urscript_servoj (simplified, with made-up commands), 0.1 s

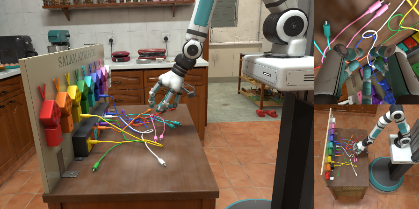R joints -1 24 140 6 -16 0, 524 0 907, 53 -2 -85, 84 -9 53, 33, tips 0 -24 147, 23 -7 147, 14 20 147, -14 20 147, -24 -8 147. Torso joints 722. Base. Camera 515 908 1184, 1 -96 -28, -100 0 -4
servoj([-0.0134, 0.4115, 2.4407, 0.1036, -0.2743, 0.0052])
rq_move(202)
set_thumb([0.000, -0.024, 0.147])
set_index([0.023, -0.007, 0.147])
set_middle([0.014, 0.020, 0.147])
set_ring([-0.014, 0.020, 0.147])
set_little([-0.024, -0.008, 0.147])
set_torso([0.722])
set_base([0.000, 0.000, 0.0000])

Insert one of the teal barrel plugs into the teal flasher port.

servoj([0.0180, 0.3867, 2.4218, 0.1387, -0.1258, 0.2872])
set_index([0.024, -0.008, 0.146])
set_middle([0.015, 0.019, 0.146])
set_ring([-0.015, 0.020, 0.147])
set_base([0.000, 0.000, 0.0001])
